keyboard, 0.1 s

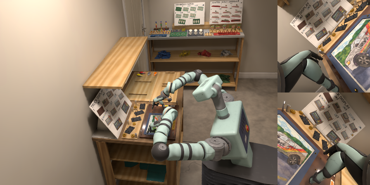R 40 1020 1401, -3 100 0, -98 -3 22, 52, tips 13 -6 104, 13 80 107, 5 37 62. L 3 1028 1141, -4 100 0, 98 4 -21, 60, tips 13 10 103, 13 -89 104, 5 -36 62. Base. Camera 1085, -5 53 85, 100 10 0

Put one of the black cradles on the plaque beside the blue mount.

R> a19 r1 s5 e1 x6 L> x1
